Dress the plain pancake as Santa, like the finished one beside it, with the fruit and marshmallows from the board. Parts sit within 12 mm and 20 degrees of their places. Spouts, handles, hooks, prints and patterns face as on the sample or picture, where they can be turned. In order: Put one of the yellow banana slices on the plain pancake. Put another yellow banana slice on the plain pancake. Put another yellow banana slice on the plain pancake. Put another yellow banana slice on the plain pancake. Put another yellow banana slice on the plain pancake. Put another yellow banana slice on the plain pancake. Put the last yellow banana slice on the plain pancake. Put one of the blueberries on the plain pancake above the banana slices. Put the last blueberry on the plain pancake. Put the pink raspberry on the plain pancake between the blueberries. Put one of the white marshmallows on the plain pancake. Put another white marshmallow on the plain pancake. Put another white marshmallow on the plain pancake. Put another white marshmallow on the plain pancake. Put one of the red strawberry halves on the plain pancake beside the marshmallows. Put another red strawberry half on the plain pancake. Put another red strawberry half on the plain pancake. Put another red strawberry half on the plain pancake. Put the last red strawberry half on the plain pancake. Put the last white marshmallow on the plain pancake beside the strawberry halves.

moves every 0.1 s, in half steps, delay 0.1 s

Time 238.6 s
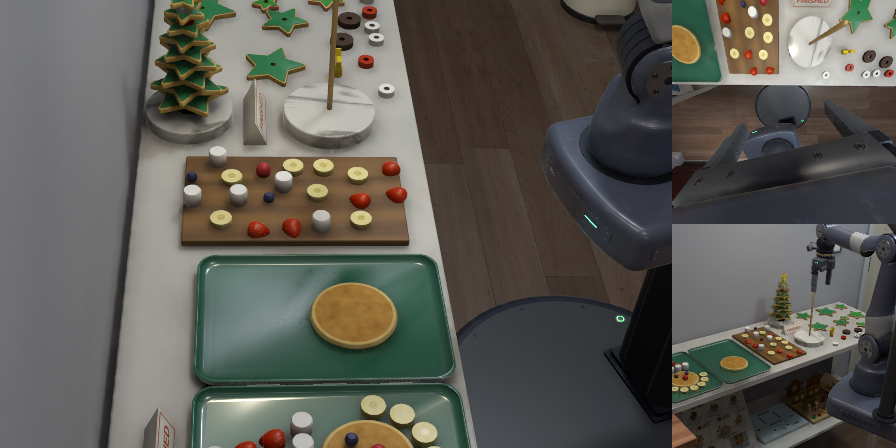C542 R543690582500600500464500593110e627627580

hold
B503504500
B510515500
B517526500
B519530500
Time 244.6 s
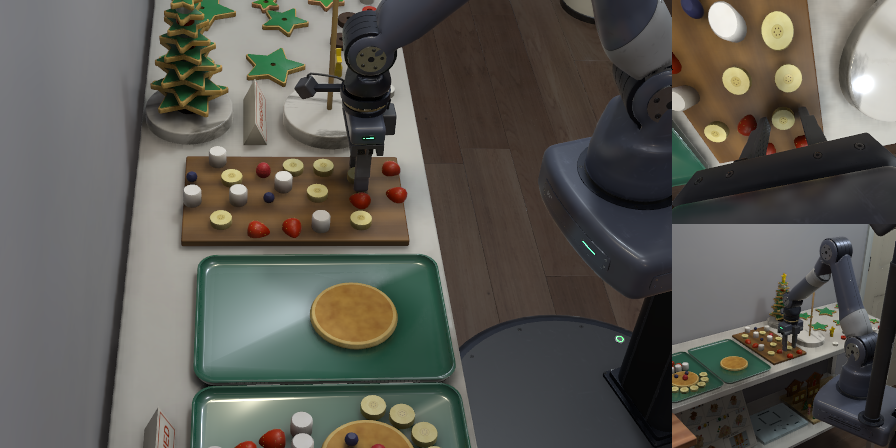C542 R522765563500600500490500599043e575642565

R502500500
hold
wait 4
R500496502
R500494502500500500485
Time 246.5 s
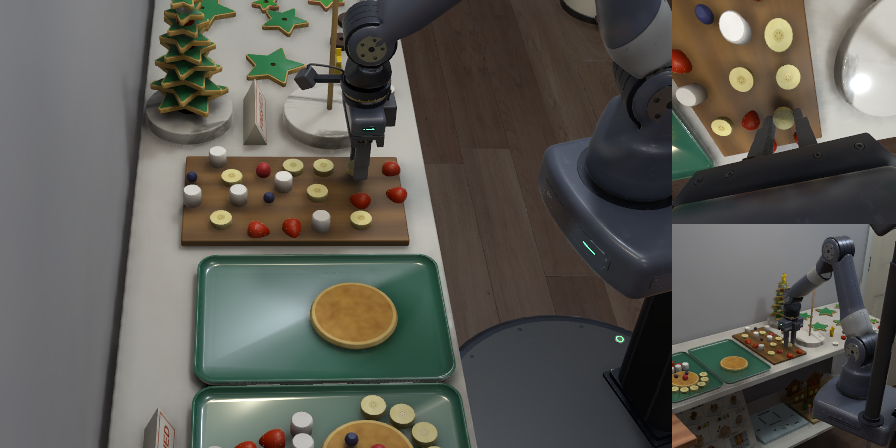C542 R522759563500600500490500599029e579639565

hold
R500482500
R500464498
R504454493500502500500
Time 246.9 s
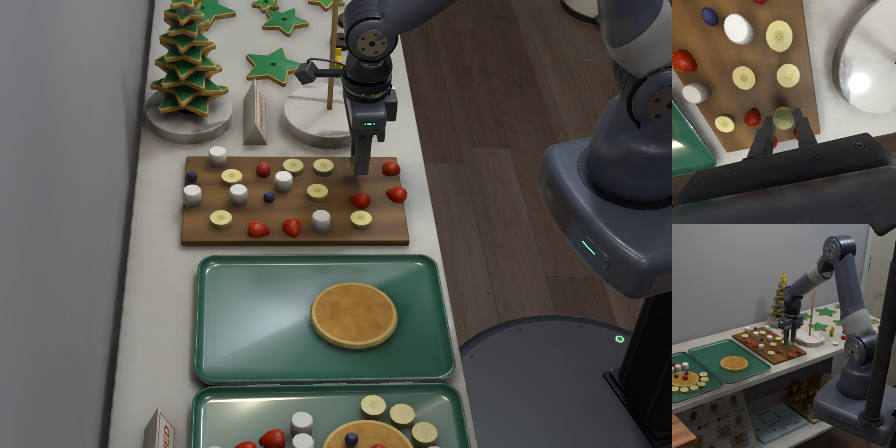C542 R522755562500600500490500599029e582638565

R505454481500504500500
R509462457500508500500
R514476436500508500500
R517488418500508500500
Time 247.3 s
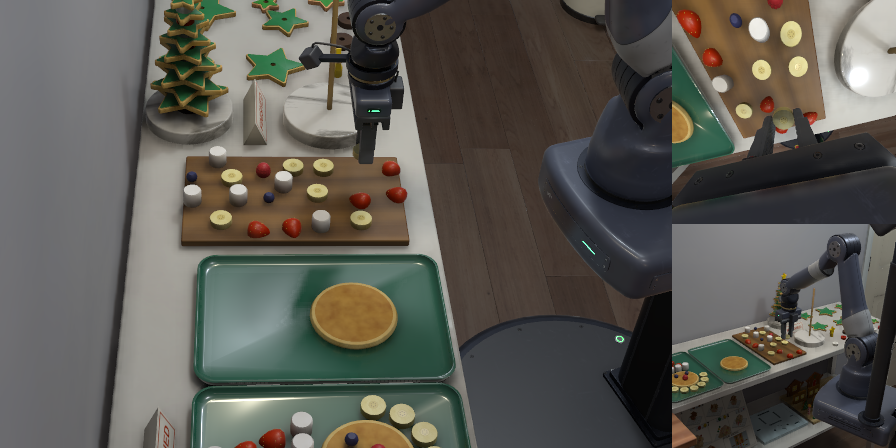C542 R524748553500600500495500600029e588635561

R519496408500508500500
R520500404500508500500
R521500402498508500500
R520500404498508500500
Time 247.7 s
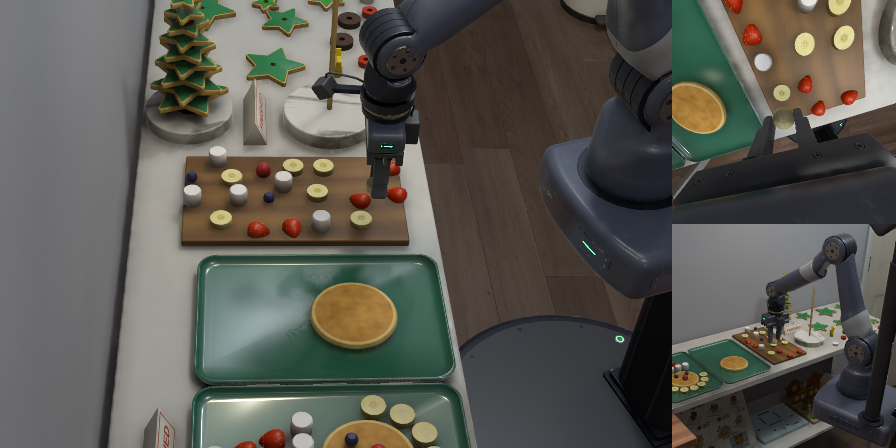C542 R528747532500600500501500600029e589635554

R520500404500508500500
R519500402500508500500
R518504404498508500500
R520530404498508500500
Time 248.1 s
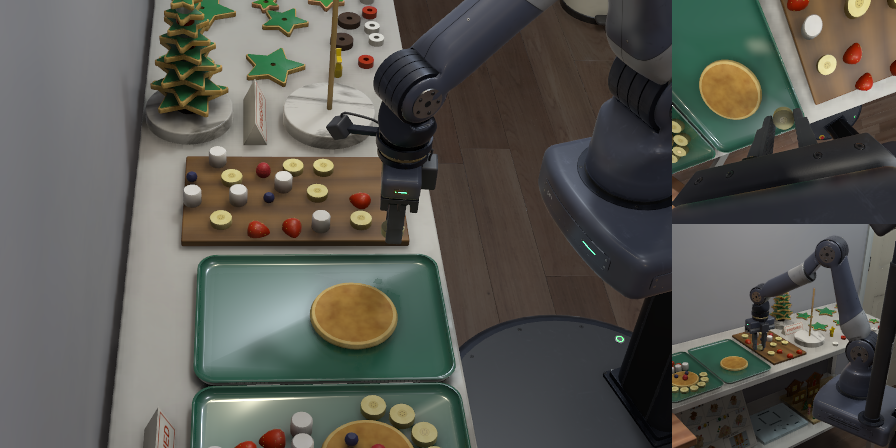C542 R532748510500600501507499600029e589638544

R521554408498508500500
R518548412498508500500
R515526425498508501500
R512516445500508502500
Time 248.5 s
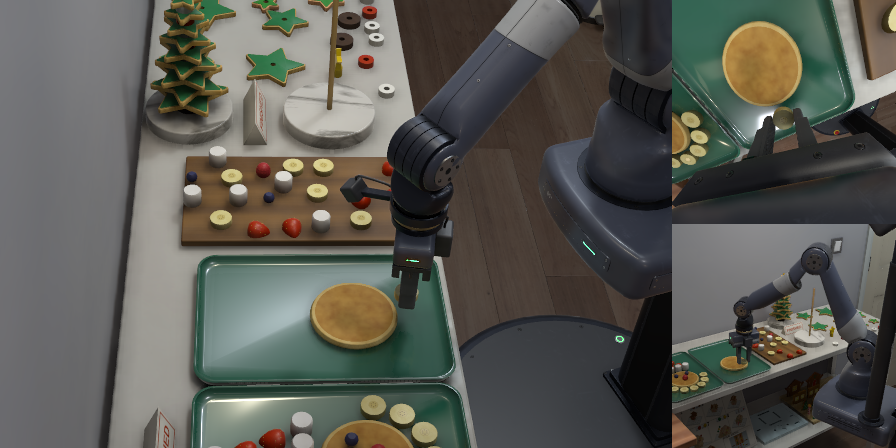C542 R536757491500600500513500599029e585644532

R508512467500506500500
R503506486
hold
hold
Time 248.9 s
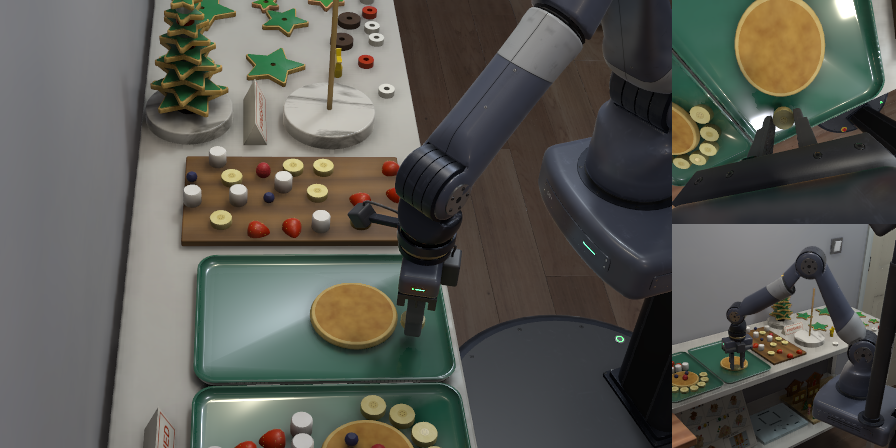C542 R537759486500600501516499599029e584646529

hold
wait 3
R501498504
hold
R500498502
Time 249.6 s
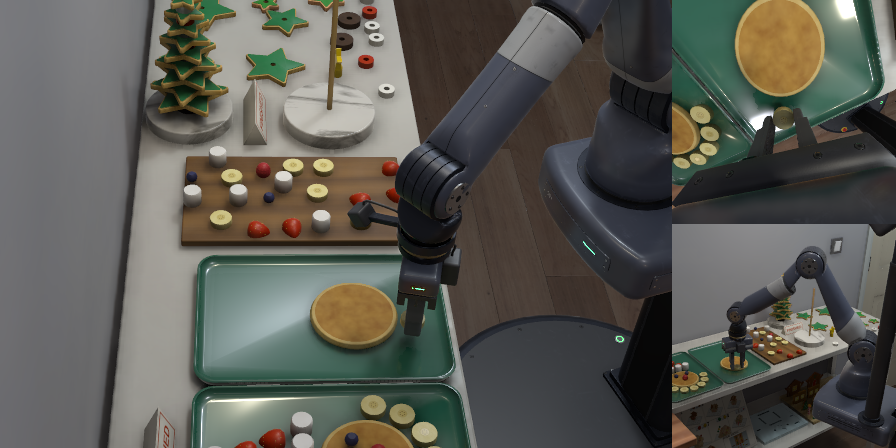C542 R537759487500600500516500599029e584646529

hold
R500506500
R500516500
R502524500
R502526500
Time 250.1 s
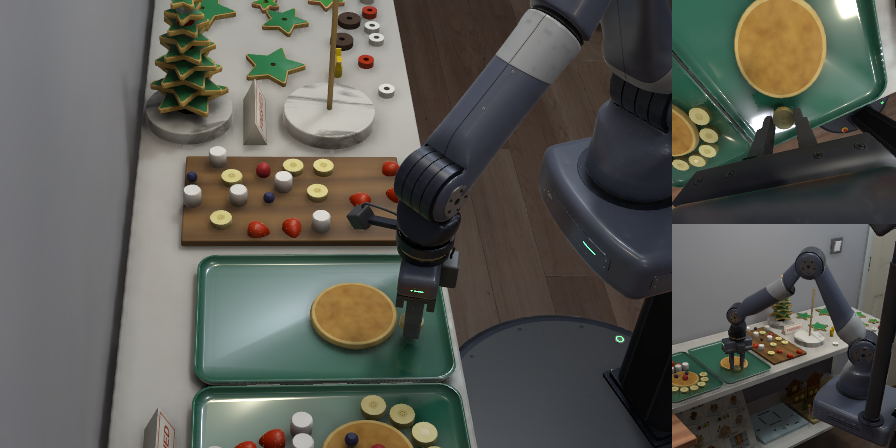C542 R537761486500600500516500599029e583647528

R501520502
R501514502
R501506502498500500510
R500502502
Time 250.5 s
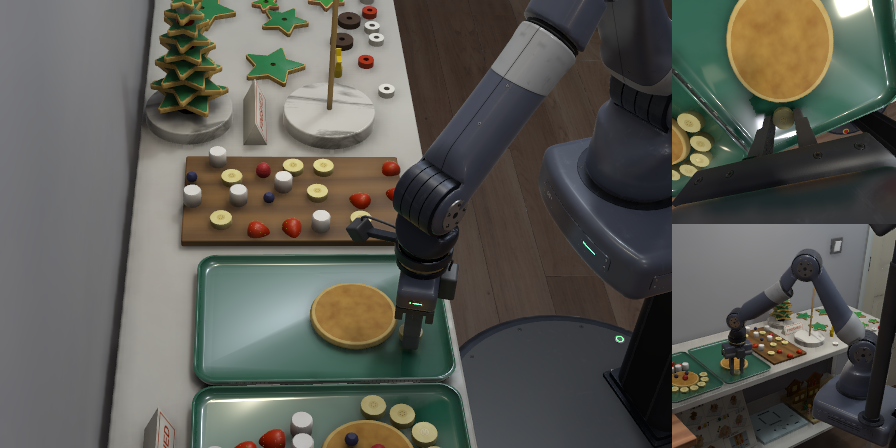C542 R537765486500600500516500599029e581649527

hold
hold
hold
hold
R501480502
